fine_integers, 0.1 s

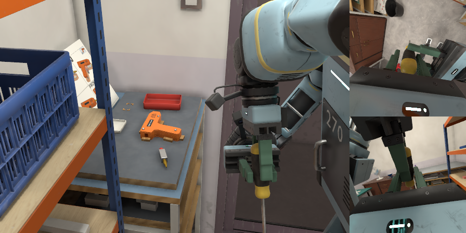R 290 115 1150, 1 95 30, 100 0 -5, 32. L 288 117 1163, -7 41 -91, -2 -91 -41, 42. Base. Camera 443 638 1571, 1 -87 -49, -100 -1 0
29002,11530,114999,-10041,-9449,-13115,3191,28799,11661,116290,-27152,41,1042,4196,0,0,0

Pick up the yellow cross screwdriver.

28993,11534,115023,-10033,-9443,-13118,0,28801,11663,116389,-27162,40,1039,0,-23,-21,-1
